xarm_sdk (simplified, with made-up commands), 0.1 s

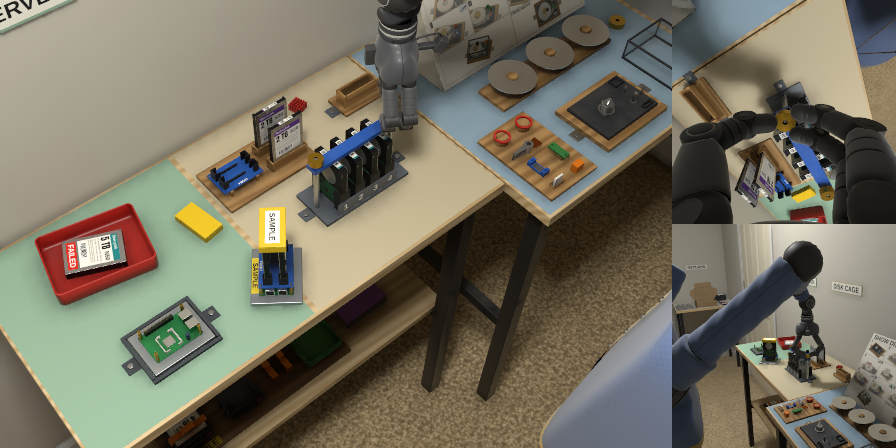R 696 48 128, 0 0 -100, -89 45 0, 14, tips 0 -19 158, 15 17 160, -15 18 160. Camera -95 732 1170, 50 -36 -79, -58 -81 0
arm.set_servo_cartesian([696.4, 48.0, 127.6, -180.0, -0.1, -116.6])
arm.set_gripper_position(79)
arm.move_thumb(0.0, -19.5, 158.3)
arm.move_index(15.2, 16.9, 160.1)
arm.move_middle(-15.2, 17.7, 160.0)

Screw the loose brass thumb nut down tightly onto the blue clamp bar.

arm.set_servo_cartesian([696.3, 47.2, 126.5, -179.5, -0.1, -142.1])
arm.set_gripper_position(1)
arm.move_thumb(0.0, -9.4, 153.2)
arm.move_index(15.2, 9.7, 156.2)
arm.move_middle(-15.2, 8.6, 155.9)
